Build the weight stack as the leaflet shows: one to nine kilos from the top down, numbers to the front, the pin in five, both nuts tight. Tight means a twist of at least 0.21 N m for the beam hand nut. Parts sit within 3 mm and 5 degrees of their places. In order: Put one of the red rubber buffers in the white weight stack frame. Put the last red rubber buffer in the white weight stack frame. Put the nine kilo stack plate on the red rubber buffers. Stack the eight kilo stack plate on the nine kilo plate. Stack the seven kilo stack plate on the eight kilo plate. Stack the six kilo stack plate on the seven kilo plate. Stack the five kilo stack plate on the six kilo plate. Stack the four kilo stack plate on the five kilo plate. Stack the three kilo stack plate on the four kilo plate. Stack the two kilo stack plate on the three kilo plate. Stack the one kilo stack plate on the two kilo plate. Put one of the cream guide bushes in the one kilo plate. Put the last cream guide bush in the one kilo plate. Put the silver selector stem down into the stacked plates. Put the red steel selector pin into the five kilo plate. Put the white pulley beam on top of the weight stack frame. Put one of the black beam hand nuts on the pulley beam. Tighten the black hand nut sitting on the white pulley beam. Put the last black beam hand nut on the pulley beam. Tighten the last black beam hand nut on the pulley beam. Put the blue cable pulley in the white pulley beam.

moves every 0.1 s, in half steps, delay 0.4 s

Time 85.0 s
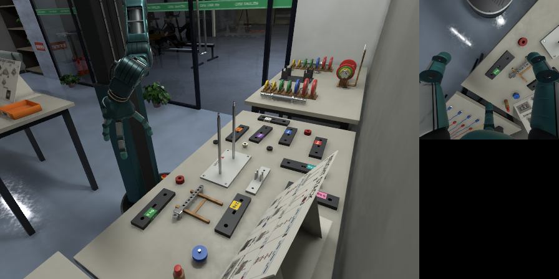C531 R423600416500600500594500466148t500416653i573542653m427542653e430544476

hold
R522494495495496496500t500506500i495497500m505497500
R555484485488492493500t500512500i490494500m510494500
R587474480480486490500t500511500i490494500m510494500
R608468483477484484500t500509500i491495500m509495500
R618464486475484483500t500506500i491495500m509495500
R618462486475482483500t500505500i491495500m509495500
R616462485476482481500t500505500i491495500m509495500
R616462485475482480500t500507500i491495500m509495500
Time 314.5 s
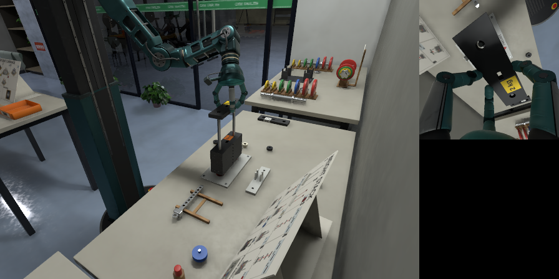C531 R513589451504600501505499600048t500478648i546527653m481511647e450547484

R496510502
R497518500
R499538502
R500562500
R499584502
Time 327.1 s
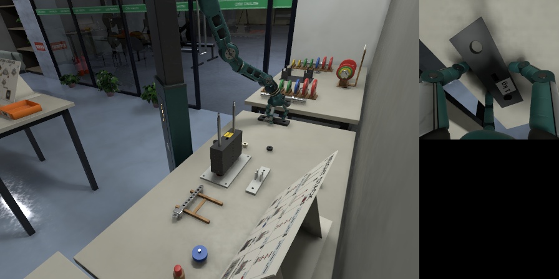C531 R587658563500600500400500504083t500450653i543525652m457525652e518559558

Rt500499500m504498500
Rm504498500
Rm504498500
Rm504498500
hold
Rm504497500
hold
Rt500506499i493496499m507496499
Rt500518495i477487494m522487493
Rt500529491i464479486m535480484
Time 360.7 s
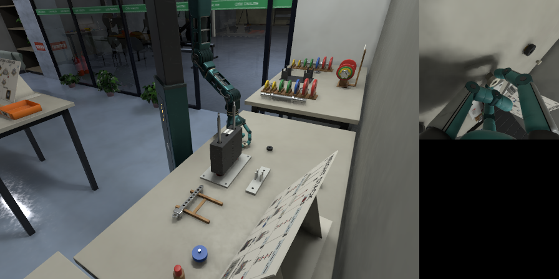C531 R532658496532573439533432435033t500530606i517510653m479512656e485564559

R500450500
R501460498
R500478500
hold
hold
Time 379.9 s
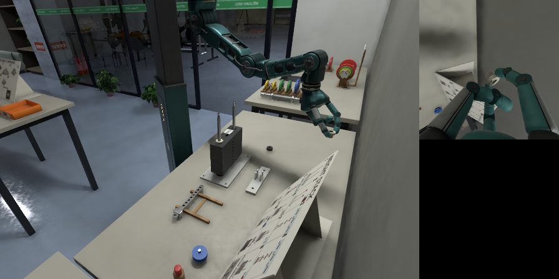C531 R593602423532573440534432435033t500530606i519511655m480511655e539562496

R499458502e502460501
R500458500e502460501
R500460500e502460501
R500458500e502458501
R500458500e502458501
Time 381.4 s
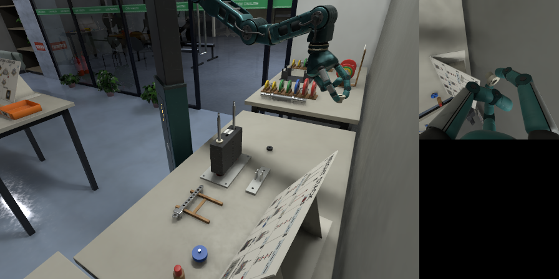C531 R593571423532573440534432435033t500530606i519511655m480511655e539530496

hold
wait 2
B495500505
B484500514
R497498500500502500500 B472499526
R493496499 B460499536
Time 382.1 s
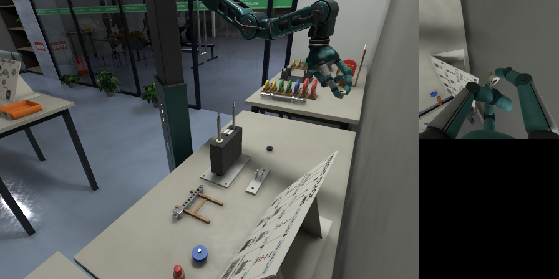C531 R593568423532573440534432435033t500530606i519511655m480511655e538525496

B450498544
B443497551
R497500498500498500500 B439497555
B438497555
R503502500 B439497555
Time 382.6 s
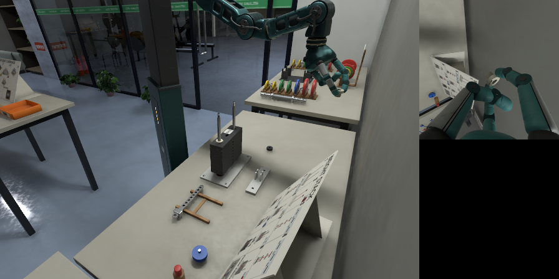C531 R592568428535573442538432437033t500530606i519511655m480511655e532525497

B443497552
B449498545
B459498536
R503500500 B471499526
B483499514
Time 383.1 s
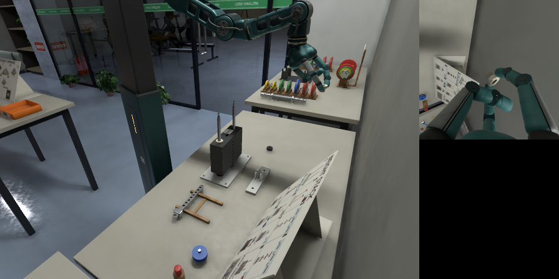C531 R584568439547573450550432447033t500530606i519511655m480511655e512525495

R506502502 B493500502
B495500492
B490500482
B483500471
R492496491501502498500 B477500461
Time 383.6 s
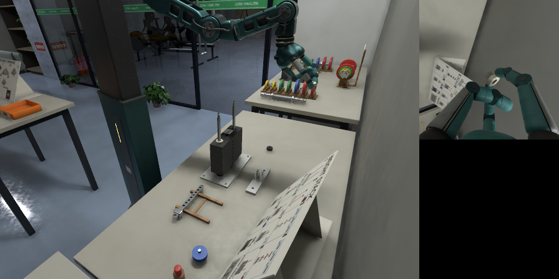C531 R578567445553573457556432453033t500530606i519511655m480511655e500525491

B471501451
R495498493 B465501441
R497500498 B461502435
B458502429
B455503424
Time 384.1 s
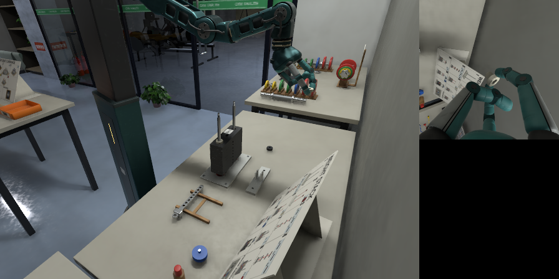C531 R568568428548573452553432449033t500530606i519511655m480511655e493525480

B453503420
B452504419
R497498500 B452504419
B452504421
B454504425
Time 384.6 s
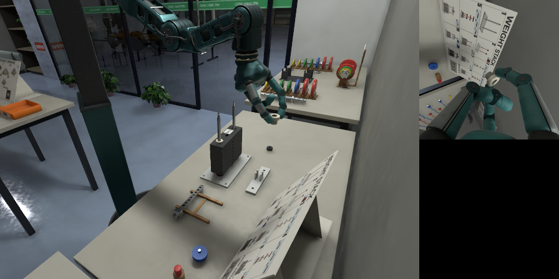C531 R526568380535573442538432437033t500530606i519511655m480511655e466525449

B456503429
B460503435
B464503441
B469502449
R506500502 B474502460
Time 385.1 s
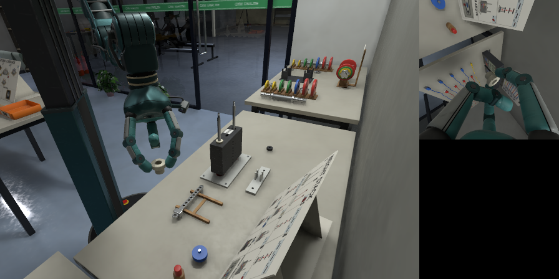C531 R461568337517573434518432429033t500530606i519511655m480511655e425525421

R508500503 B480501469
B486501479
R508500503 B493501489
hold
R507500501
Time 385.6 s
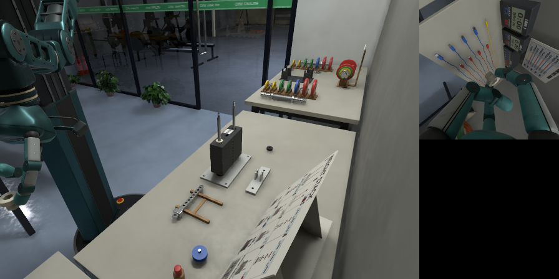C531 R408568320502573432502432427033t500530606i519511655m480511655e391525410

hold
hold
hold
R533502513500496500500 B500500500
R571506526500490500500
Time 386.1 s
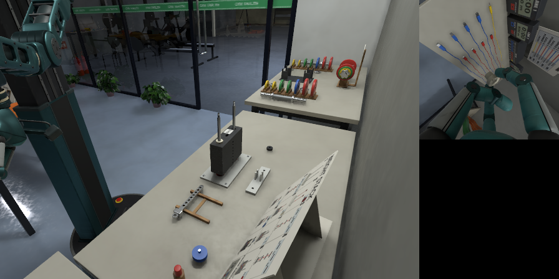C531 R399568319499573432499432427033t500530606i519511655m480511655e385525409

R597510541501486498500
R608512554503486500500
R607514564503486500500
R600516571501484498500
R593516576501484498500
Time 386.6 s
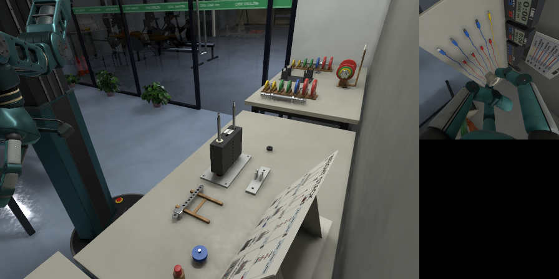C531 R406568321502573432502432427033t500530606i519511655m480511655e388526410

R592516580503484500500
R593514583503484500500
R591514584501484498500
R588514585498484499500
R584512587498484499500
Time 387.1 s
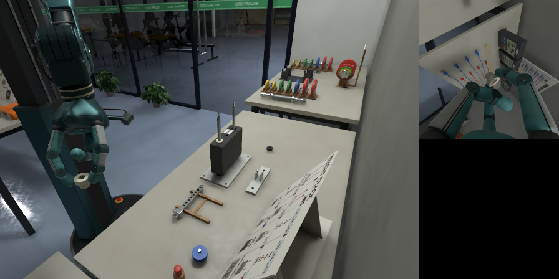C531 R435572339512574434512433427033t500530606i519511655m480511655e400535421

R582510590500482500500
R582510593500482500500
R578510595500482497500
R576508598500482497500
R572508600500482500500
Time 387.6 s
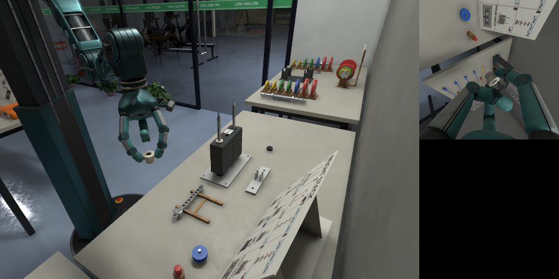C531 R460576362522574437522433429033t500530606i519511655m480511655e410542434

R571506601500482500500
R565506605500482500500
R561504607500480500500
R558502607500480500500
R557498609501480498500
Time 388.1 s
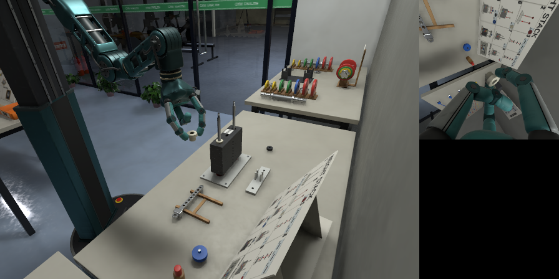C531 R481578389533574441534433434033t500530606i519511655m480511655e418546448

R556494610501480498500
R553490610500478497500
R547488611500478497500
R543484613500478497500
R539484615501478496500
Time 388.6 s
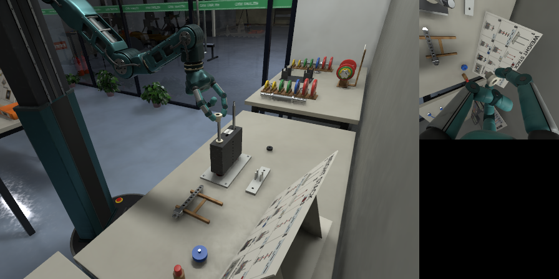C531 R499579418543574448545432441033t500530606i519511655m480511655e424547461

R532488614500478497500
R519498602502480501500
R509514583502484504500
R501528547502490504500
R496536515500496503500
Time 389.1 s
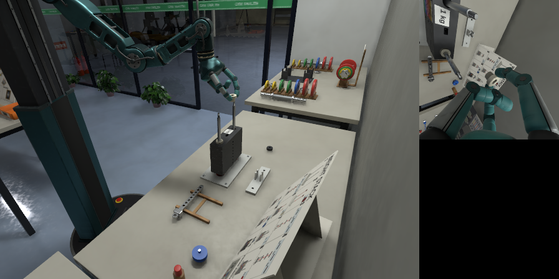C531 R512576450554572457554431452033t500530606i519511655m480511655e429545475

R496526502
hold
hold
hold
R500504500
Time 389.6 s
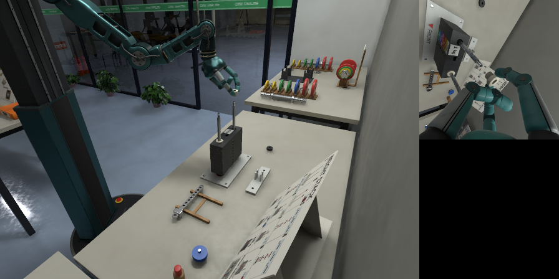C531 R514580468557574464561432458033t500530606i519511655m480511655e429546482

R500510503500498503500
R501512506
R502514504
R500522503
R499530502
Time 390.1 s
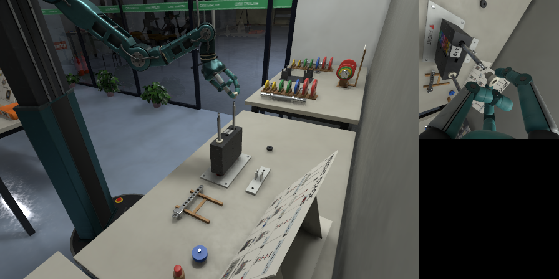C531 R514582468557574464561433458033t500530606i519511655m480511655e429546482

R500532500
R500530500
R500518500
hold
R500500500
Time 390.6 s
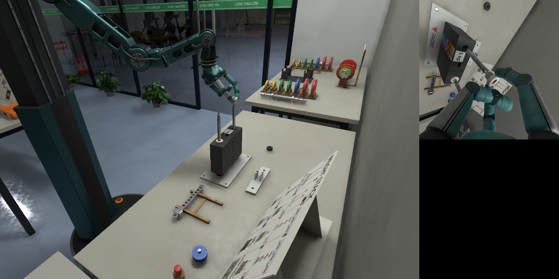C531 R514588469557574465562433459033t500530606i519511655m480511655e428547483

hold
R500506500
R500534500
R500566500
R500584500
R500584500
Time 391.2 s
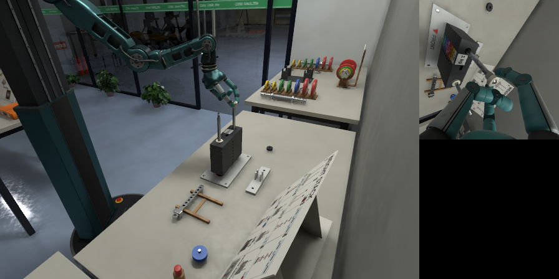C531 R514592469557574465562433459033t500530606i519511655m480511655e427547483

R499570502
R499552502
R500538500
R500528500
R500516500
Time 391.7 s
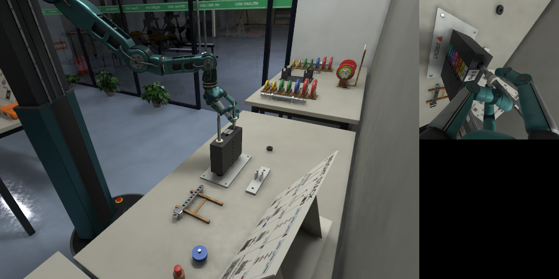C531 R514611469556574464562433459033t500530606i519511655m480511655e427548483

hold
hold
hold
Ri507504500m492504500
Ri509505500m490506500
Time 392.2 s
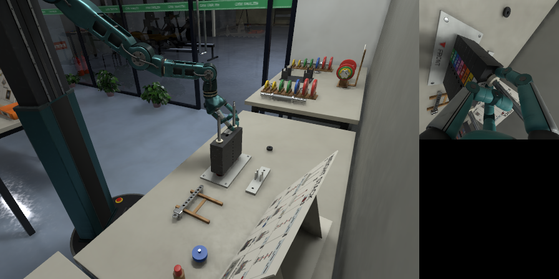C531 R515618469557574464562433459033t500530606i519511655m480511655e429546483

Ri508505498m490506499
Ri509505500m492505500
Ri504502499m498501499
Ri501501499m501499499
hold
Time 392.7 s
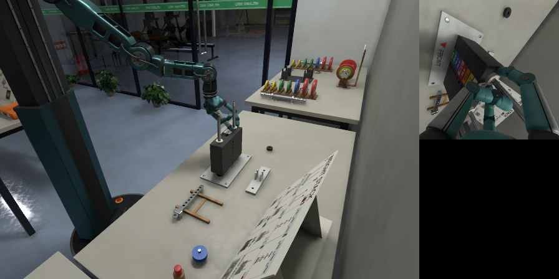C531 R514619469557574464562433459043t500530606i525514655m474515655e429546483

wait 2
R491480505t500488520i491495499m509495499
R476460514t500451544i496498500m504498499
R452456529t500444540i502501500m498501500
R435460541t500453523i510506500m491505500
R422474551506502505500t500472507
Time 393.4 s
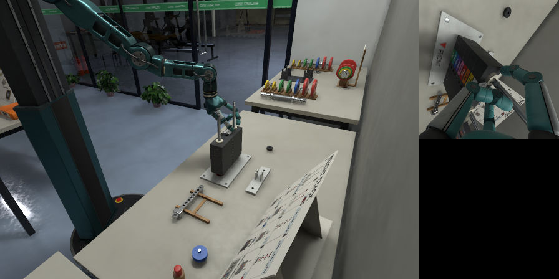C531 R515619469557574465562433459048t500530606i529516653m471517653e429546483

R416490556511504511500t500486503i505503500
R415518560518506522500t500492501
R418544563526508528500
R418554563530508533500
R418552563530508533500
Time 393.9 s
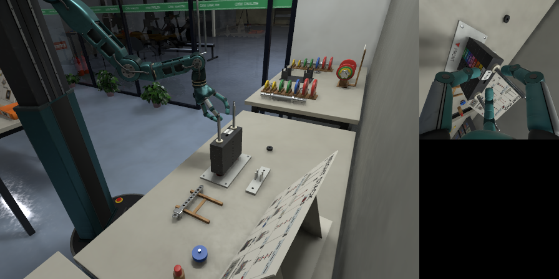C531 R501609478556576466563435457052t500469651i531518653m469518653e414558486

R413550562528508532500
R412550560529508531500
R410546559529508531500
R410542559529508531500
R409540558527508531500
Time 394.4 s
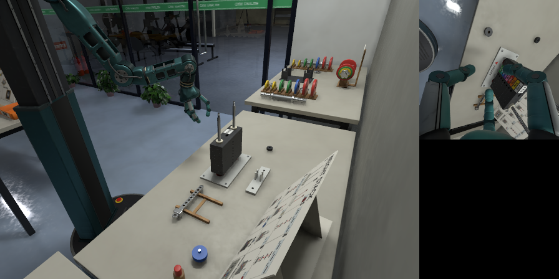C531 R478619495533593483572464441060t500462652i533519653m467519653e406562487

R409540558527508531500
R407536557528510529500
R406534555526510528500
R409528551522508527500
R416520546520508526500
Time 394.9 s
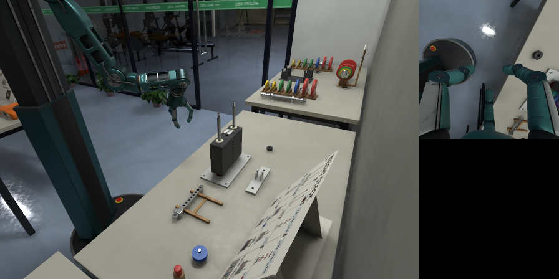C531 R452631512504600506572501431060t500462652i533519653m467519653e398566487

R434510535515508522500
R451502523512506517500
R474500510507502511500
R490500503
hold
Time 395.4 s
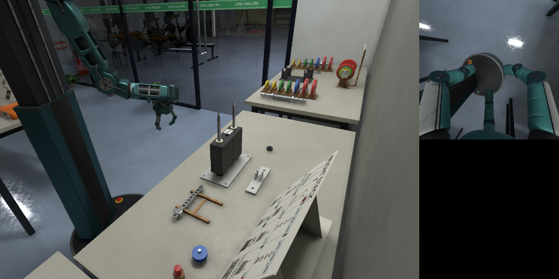C531 R427639527480594528561535429060t500462652i533519653m467519653e388569487

hold
hold
B502500496
B504500489
R503500500 B507500479
B510500471
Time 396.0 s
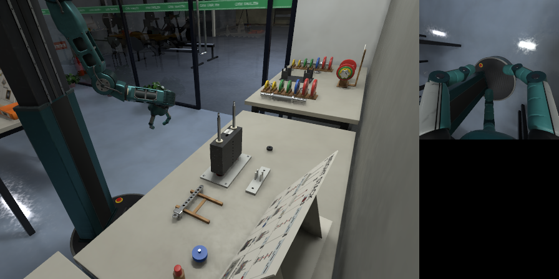C531 R420640531473590534556544429060t500462652i533519653m467519653e386570487

B514500463
R501500498 B516499456
B519499449
B521499443
B523499438
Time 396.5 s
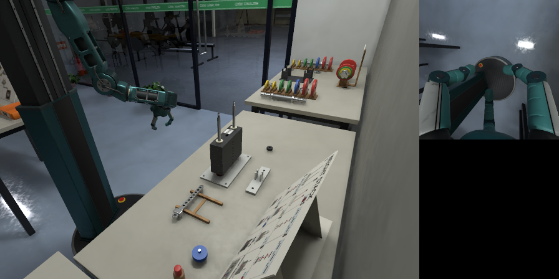C531 R425640526475590535552543427060t500462652i533519653m467519653e389569484

R501500498 B525498432
B527498427
B528498425
B529498422
B530498419
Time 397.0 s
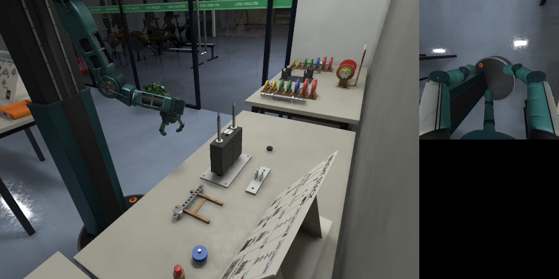C531 R442640508482590540537543418060t500462652i533519653m467519653e398570474

R498500499 B531498418
B531497418
B530497418
B530497420
B529498423
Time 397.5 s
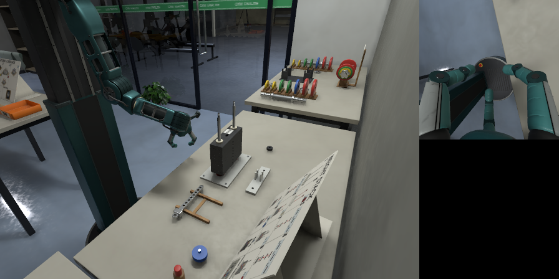C531 R460640476494590543511543411060t500462652i533519653m467519653e408569456

B528498426
B526498429
B525498433
B523498439
B521498446
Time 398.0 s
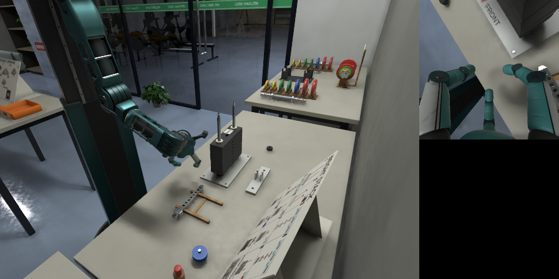C531 R468640438508590543483544412060t500462652i533519653m467519653e413569435

B518499452
B515499459
B513499465
R500500503 B510499472
B507499481
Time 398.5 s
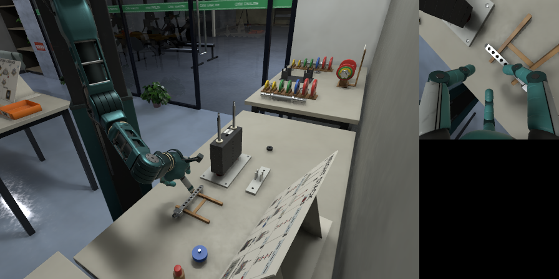C531 R466640407518590540462544418060t500462652i533519653m467519653e412569418

B504499489
R500498503
hold
hold
hold
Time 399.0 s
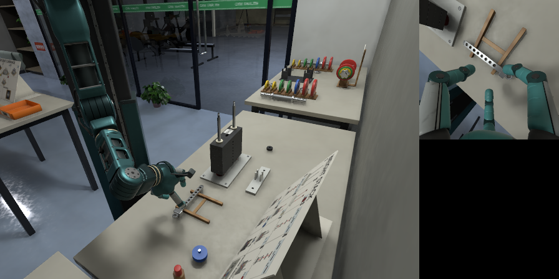C531 R462640392523590537452544424060t500462652i533519653m467519653e410569410

hold
R504526495
R507552495
R507558495
R504550495
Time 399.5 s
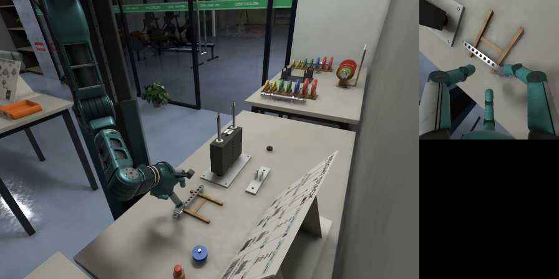C531 R462639392523590537452543424060t500462652i533519653m467519653e409570410

R501540498
R500530500
R497516500
hold
R500500500
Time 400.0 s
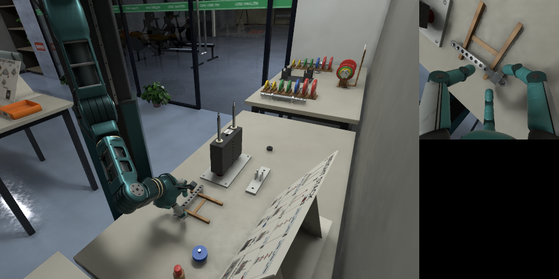C531 R463651391523590537452544424060t500462652i533519653m467519653e414567401

hold
Ri491495500m509495500
R500500500501500498500i494497502m506497502
Ri494497502m506497502
Ri494496502m506496502
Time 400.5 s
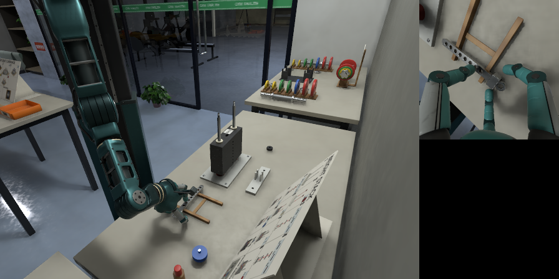C531 R463655391523590537452543424060t500462652i533519653m467519653e417565397

Ri493496501m507496501
Ri492495500m509495500
Ri490494498m510494498
Ri490494497m511494497
Ri489494497m511494496
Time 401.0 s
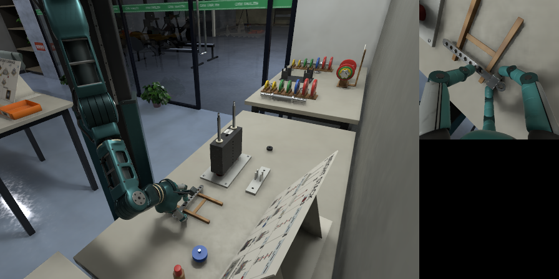C531 R463655391524590537452544424047t500462652i525514655m475514655e417565397

Rm511494496
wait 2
R503474505
R505446509
R508430519
R515424527
R521424534
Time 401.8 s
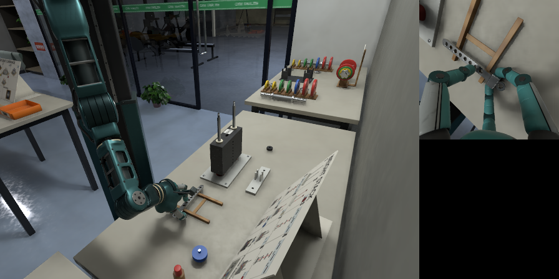C531 R463655391524590537452544424040t500462652i520511656m480512656e417565397

R526428541
R531434548
R535442553
R528444542
R514442521
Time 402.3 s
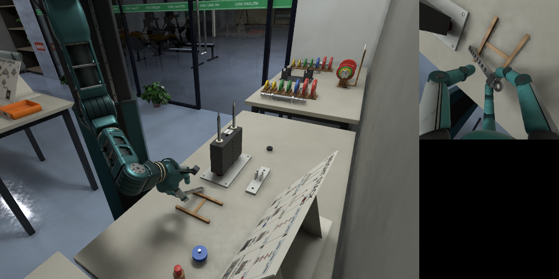C531 R466637397523590537452544424040t500462652i520512656m480511656e409570413

R505442507
R502444501
R502458501
R502480501
hold
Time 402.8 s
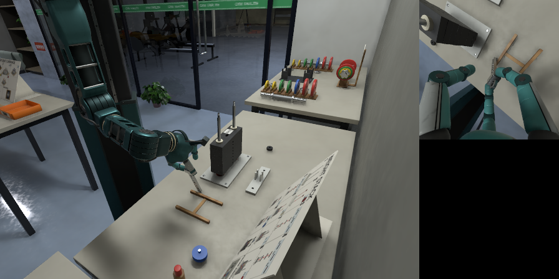C531 R473620408523590537452544424040t500462652i520512656m480511656e405571420

hold
R502498497499502502500
R519484479492508507500
R537470460484514510500
R555460446480522512500
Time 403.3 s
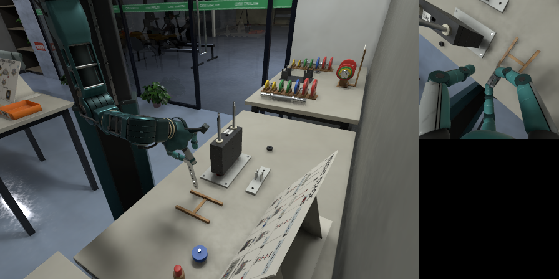C531 R474612408524590537452544424040t500462652i520512656m480511656e405571420

R565454439480528510500
R564454441483528505500
R556458448488526503500
R544466461490520500500
R529472472492514497500
